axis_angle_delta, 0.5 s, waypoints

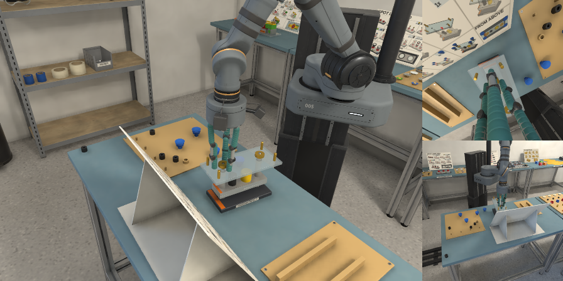R 387 -213 135, 1 -1 -100, -38 -92 0, 32. Base. Camera 1089 20 678, -79 -30 -54, -37 93 2

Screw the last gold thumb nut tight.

position: -0.1 0.1 0.0; rotation: 0.00 0.01 1.00 56.8
base: 0.0 0.0 0.0
